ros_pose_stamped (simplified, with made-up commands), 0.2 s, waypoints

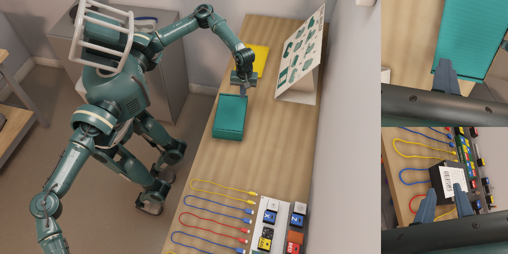R 413 -648 119, 73 48 -49, 56 -2 83, 30. L 516 207 129, 2 -8 -100, -99 -12 -1, 0. Base. Camera 690 -706 1198, -26 52 -81, 94 33 -9
right_pose: {position: {x: 0.4129, y: -0.6482, z: 0.1189}, orientation: {x: 0.530, y: 0.680, z: 0.479, w: 0.164}}
right_gripper: {position: 0.0298}
left_pose: {position: {x: 0.5159, y: 0.2072, z: 0.1292}, orientation: {x: 0.747, y: -0.664, z: 0.032, w: 0.024}}
left_gripper: {position: 0.0000}
base: {forward: 0.0000, left: 0.0000, turn_left: 0.000}

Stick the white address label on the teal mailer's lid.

right_pose: {position: {x: 0.4160, y: -0.6470, z: 0.1146}, orientation: {x: 0.530, y: 0.680, z: 0.479, w: 0.164}}
left_pose: {position: {x: 0.5161, y: 0.2068, z: 0.1291}, orientation: {x: 0.747, y: -0.664, z: 0.031, w: 0.024}}
